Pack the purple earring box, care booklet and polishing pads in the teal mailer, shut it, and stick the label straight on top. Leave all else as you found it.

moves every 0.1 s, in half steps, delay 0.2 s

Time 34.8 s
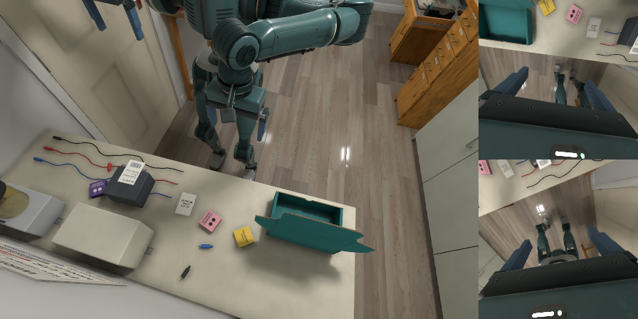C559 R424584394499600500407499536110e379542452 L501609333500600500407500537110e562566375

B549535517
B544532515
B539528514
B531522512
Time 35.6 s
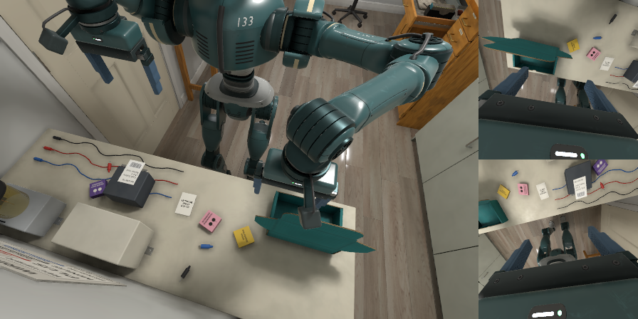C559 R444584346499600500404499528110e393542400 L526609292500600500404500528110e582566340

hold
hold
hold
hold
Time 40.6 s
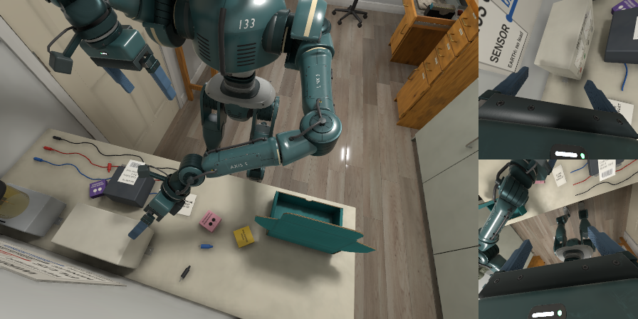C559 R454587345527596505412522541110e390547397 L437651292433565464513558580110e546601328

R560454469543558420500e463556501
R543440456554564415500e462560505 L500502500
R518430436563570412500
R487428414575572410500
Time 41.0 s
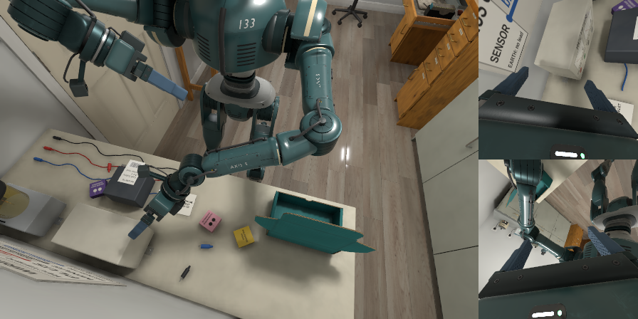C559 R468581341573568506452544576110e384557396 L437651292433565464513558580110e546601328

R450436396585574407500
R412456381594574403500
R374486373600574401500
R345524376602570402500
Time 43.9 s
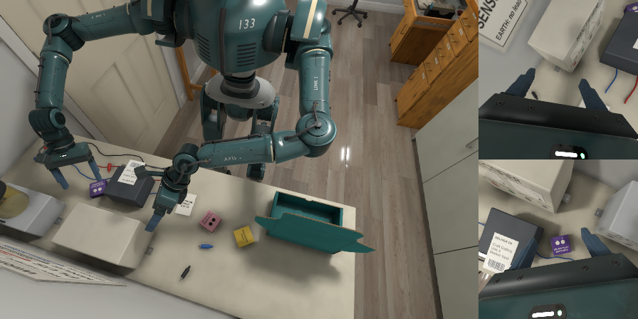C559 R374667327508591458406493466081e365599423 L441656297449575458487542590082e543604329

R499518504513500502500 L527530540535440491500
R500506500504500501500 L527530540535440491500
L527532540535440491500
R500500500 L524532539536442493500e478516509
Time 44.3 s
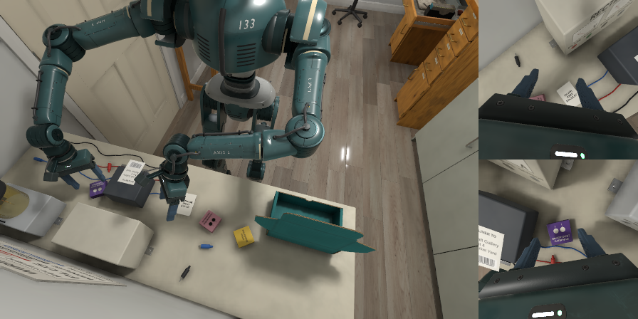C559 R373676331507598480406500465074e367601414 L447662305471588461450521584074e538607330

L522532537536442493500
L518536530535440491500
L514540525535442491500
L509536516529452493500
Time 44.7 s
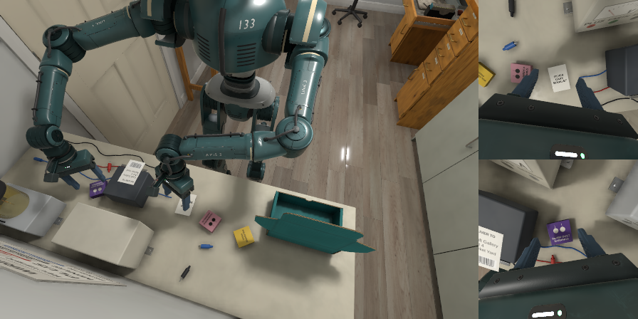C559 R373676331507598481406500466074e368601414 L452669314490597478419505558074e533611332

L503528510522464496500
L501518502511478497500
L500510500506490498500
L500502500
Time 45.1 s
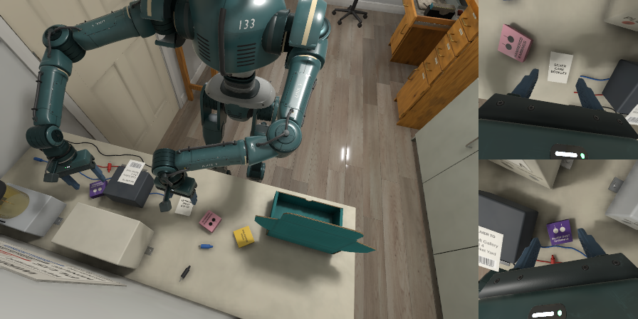C559 R373676331507598481406500466074e368601414 L454676318499600497403500526074e528616335

hold
hold
hold
R498516501 L498516501
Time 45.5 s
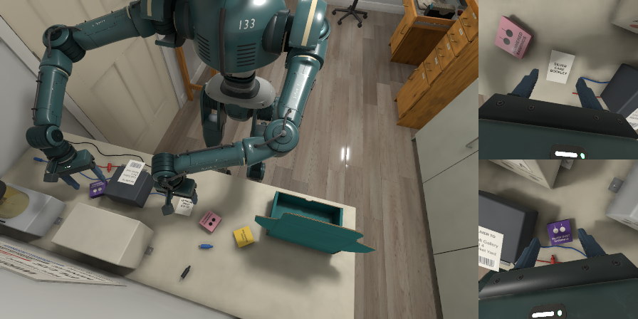C559 R373676331507598481406500466074e368601414 L454678318500600500402500522074e527617336

R498534501 L497532503
R499552502 L495550506500502500500
R497556503 L495556506
R497546503 L499548502
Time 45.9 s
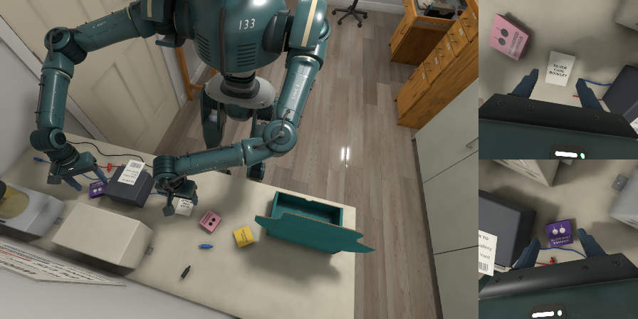C559 R373681331507598481406500466074e368603413 L454682318500600500402500522074e526619337

R498530501500500500474 L500530500500500500473
R500516500 L499516498
R500510500 L500510500
hold
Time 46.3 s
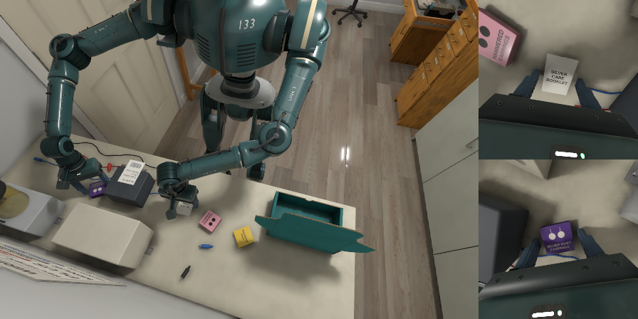C559 R372689331507598481406500466068e369607411 L453691318500600500403500523066e524623339

R500502500
hold
R500502500500500500493 L500500500500500500492
R500502500500500500504
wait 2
R500478500 L500476500e506484492
R502452499 L502450499e514472483
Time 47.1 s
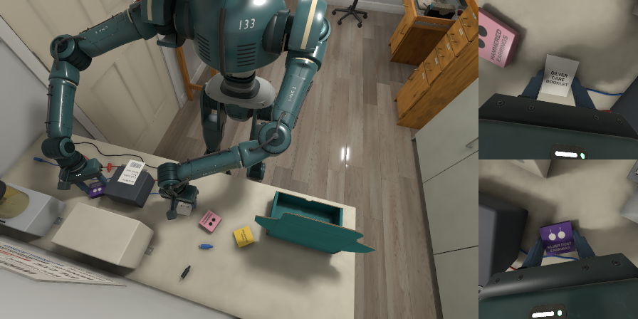C559 R372690331507598481406500466054e370607411 L453692319500600500403500523054e524623340

R513422496 L517426501500502500500
R531408493 L539420503
R557410487 L570432504
R578424483 L598456508
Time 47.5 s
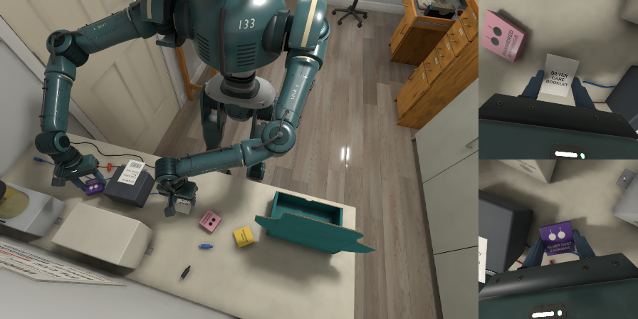C559 R373681331507598481406500466054e368604413 L455683319500600499403500523054e527619337

R597440477 L617472508502502499500e624490483
R610452475500500500500 L628482509e627490493
R614468476 L631486511e629490505
R616480475 L632486508e631488517
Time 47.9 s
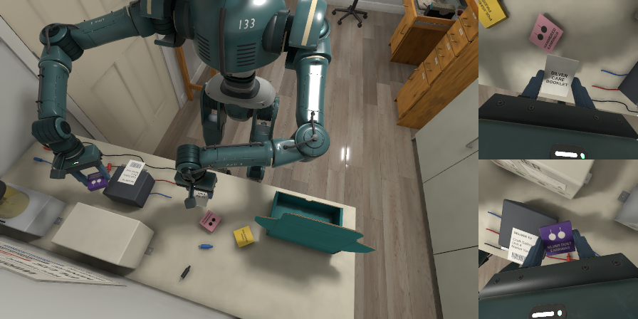C559 R389665328507598481406500466054e368599411 L473671320500600499403500524054e548616331

R612494477 L628486503500502500500e623480526
R604502477 L628486495
R576504483 L627488485
R547502490 L626488474
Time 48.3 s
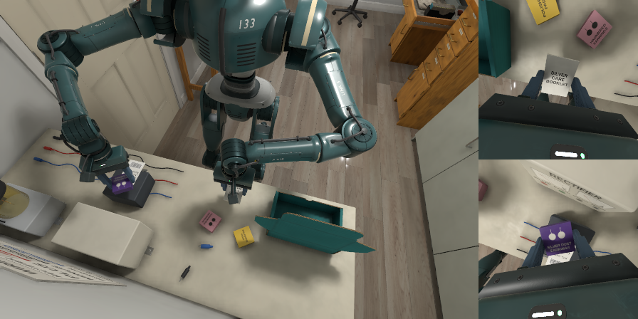C559 R413660323507598481406500466054e373598399 L501668322499600499403500525054e575613335

R522500496 L622488467501502498500
L621488457
L619488451
L620488449
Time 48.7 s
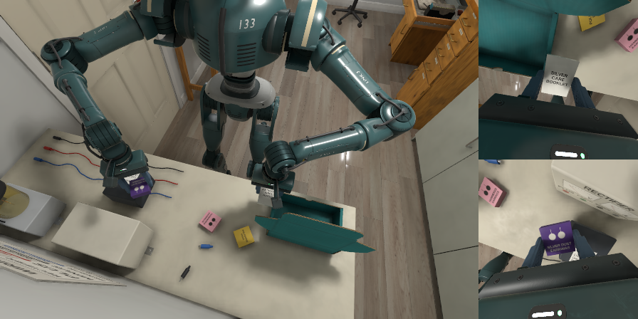C559 R425660320507598481406500466054e378599392 L527665317500600499403500526054e597607345

L619490451500502500500
L611496454
L580516467
L542534481
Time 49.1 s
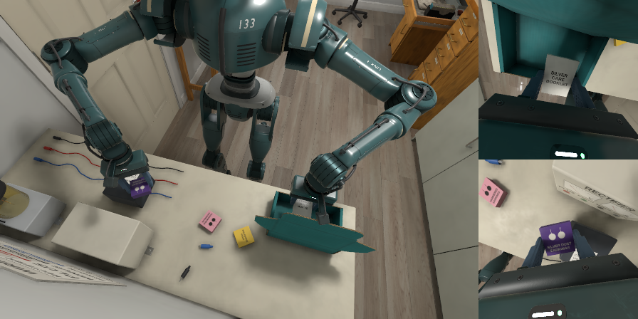C559 R425660320507598481406500466054e378599392 L553663307500600500404500527054e610602356

L516534491
L503520497
Le499494498
hold
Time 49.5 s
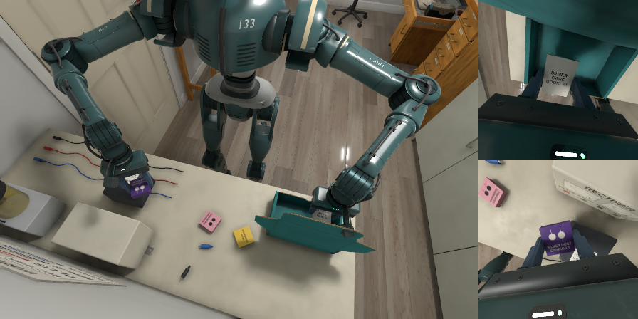C559 R425660320507598481406500466054e378599392 L564668302500600500404500527054e612602359

hold
hold
L502518493
L504538484
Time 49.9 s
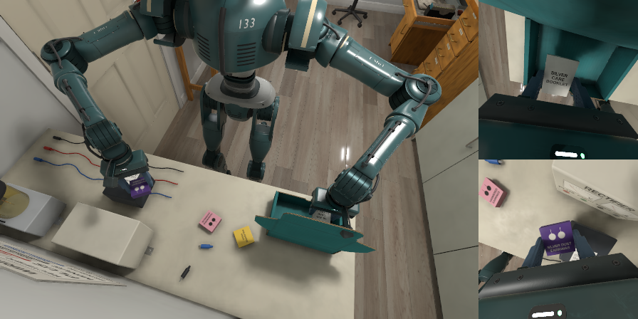C559 R425660320507598481406500466054e378599392 L564669302500600500404500527054e612601358

L502562487
L502574491
L501572498
L500560500
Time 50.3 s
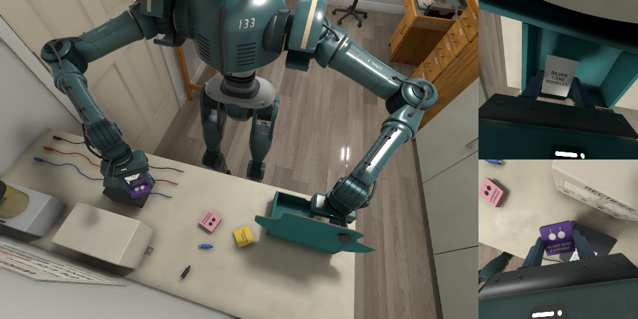C559 R425660320507598481406500466054e378599392 L565676300500600500404500527054e610604357

L498540501
L500524500500500500511
L502512499
L500508500
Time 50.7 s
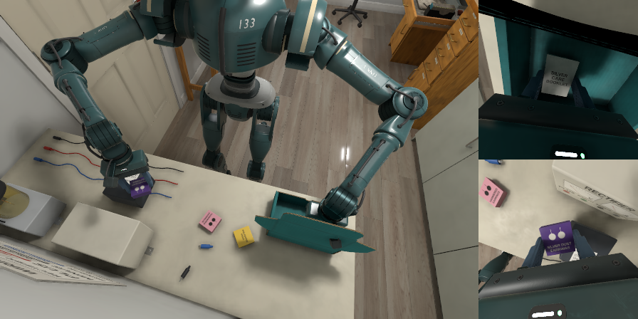C559 R425660320507598481406500466054e378599392 L565689299500600500404500527054e608609355

hold
hold
hold
hold
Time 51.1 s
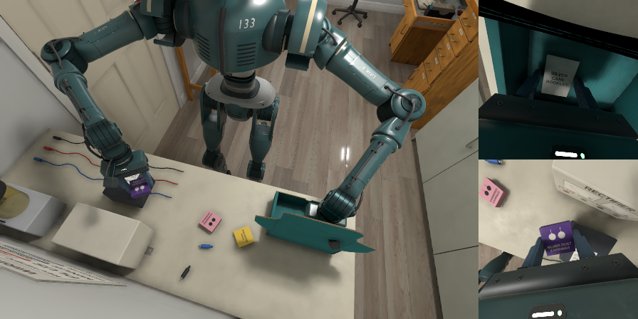C559 R425660320507598481406500466054e378599392 L565691299500600500404500527065e607610355

hold
L499484498497518505500
L498468499495538510500
L496454499494552514500
L496450501493560517500
L496446499493564517500
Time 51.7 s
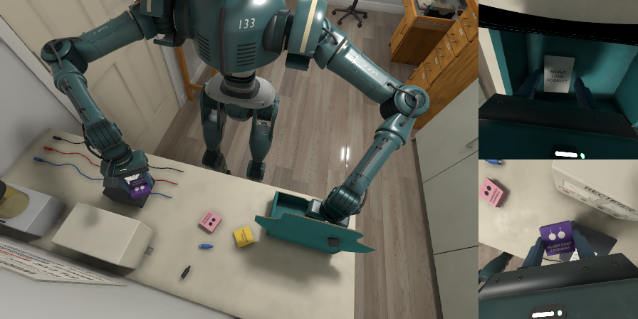C559 R425660320507598481406500466054e378599392 L564687299495600498410496544065e609608357

L494444500493566517500
L494444500493566519500
L495446504493564519500
L492452509493564519500
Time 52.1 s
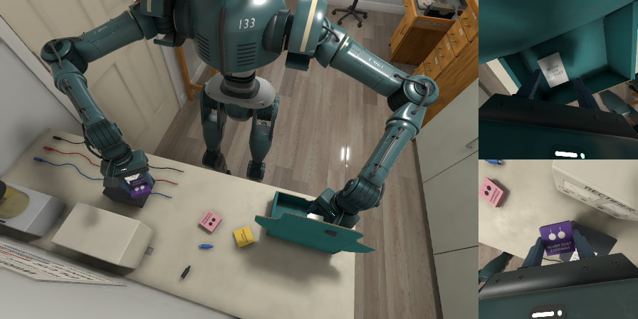C559 R425660320507598481406500466054e378599392 L563675299482598498441491580065e613604361

L488456514493566517461
L485462519491566517500e506486505
L481468527491564519500
L477476534493564519500
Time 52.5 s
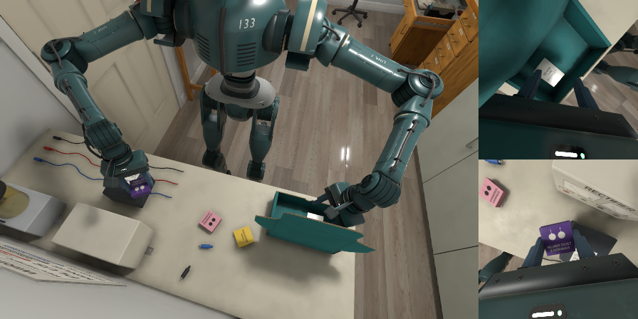C559 R425660320507598481406500466054e378599392 L561665301469595504486491599058e615601363

R500500500 L475482541494564516500
L477488536494552514500
L483494528495538510500
L490498516497520505500
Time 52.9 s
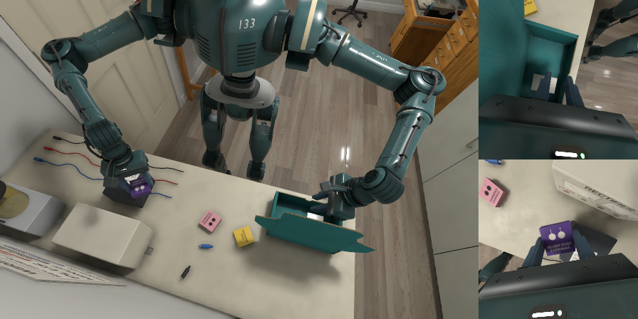C559 R425660320507598481406500466054e378599392 L556660309462591515532497595026e616600364

hold
hold
hold
B500501501
B500505503
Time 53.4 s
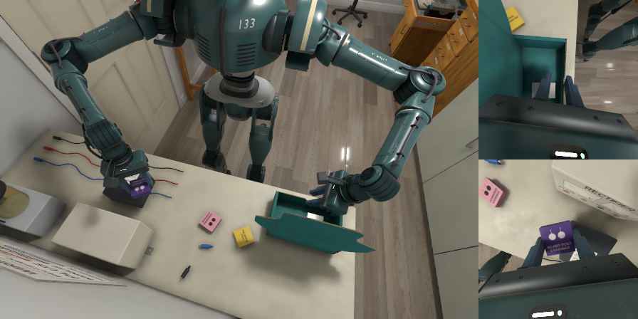C559 R425660320507598481406500466054e378599392 L554659311461590519544500590026e616600364

B499511506
B499518509
B499523512
B499528515
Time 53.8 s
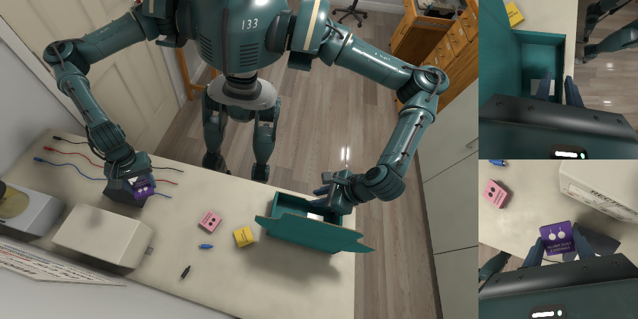C559 R429661319508598481407500464054e380599391 L559659311461590518543500591026e619600364

B499531517
B499534518
B499536519
B498536520
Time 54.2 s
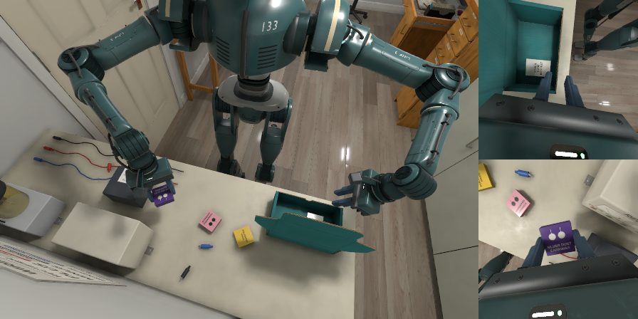C559 R446661313508598481408500460054e393599383 L576659311460590516538500592026e633600367

B498536520
B498535519
B499532517
B499528516
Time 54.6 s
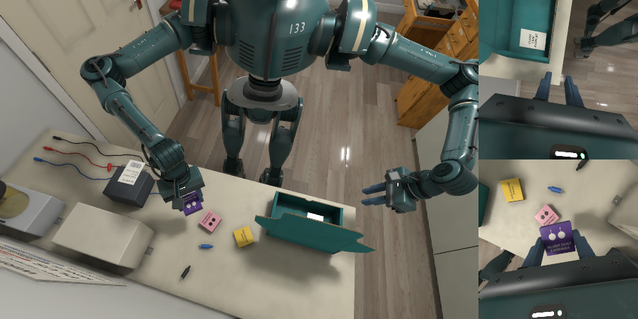C559 R468660307509598482411500455054e411599374 L598659313459590514533500594026e651600371

B499524513
B499519511
B500514507
B500508504
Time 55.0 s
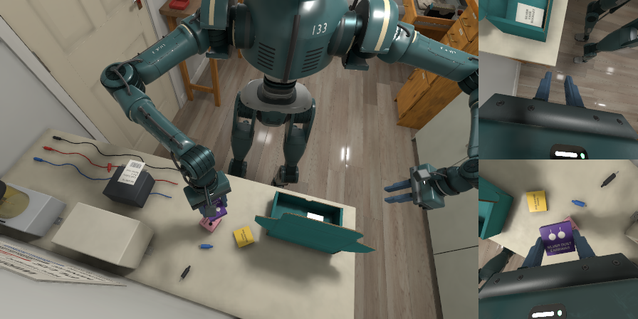C559 R485660303510598482413500451054e426599367 L615660314458590512529500596026e666600376

hold
hold
hold
hold
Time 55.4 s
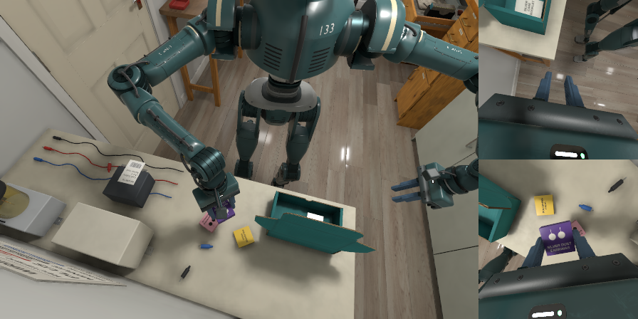C559 R490660302510598482413500450054e431599365 L619660315458590512528500596026e671600377

hold
R522500510500508500500
R547498523500518500500
R579498539500528500500
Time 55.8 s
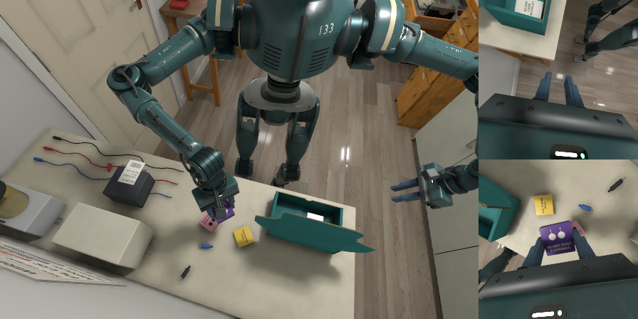C559 R490660302510598482413500451054e431599365 L619660315458590512528500596026e671600377

R603498550500536500500
R615498549501540502500
R616500538500542500500e581506444
R612502512500542500500
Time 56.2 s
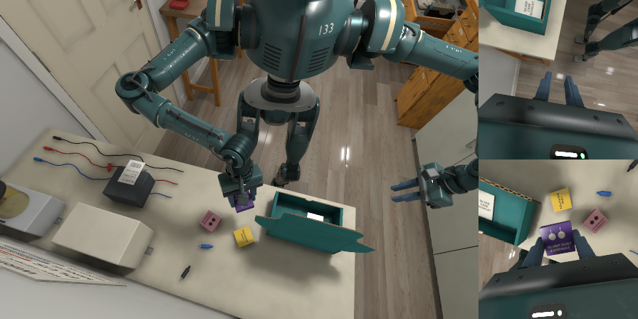C559 R507660311506598480404500471054e437601360 L619659315458590512528500596026e671600377

R610506485500542500500
R610510463500544500500
R601516448498542501500
R571530458498534499500
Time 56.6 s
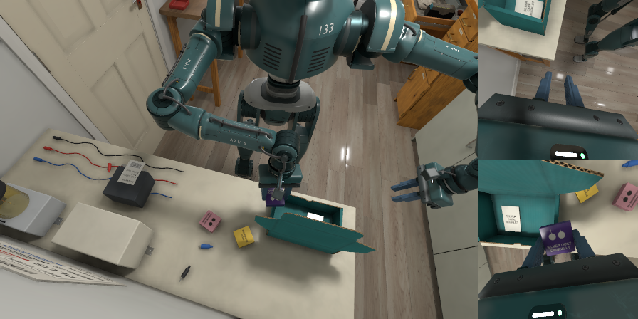C559 R531661312499598480400500502054e457603348 L619659315458590512528500596026e671600377

R539544476498526499500
R513538488498518499500
R501520496e508504500
R498508499500502500500
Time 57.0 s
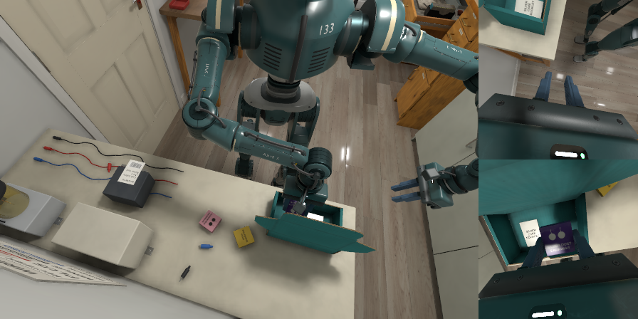C559 R545668304494598480403500525054e478607344 L619660315458590512528500596026e671600377

hold
hold
hold
R501516496
R500536492
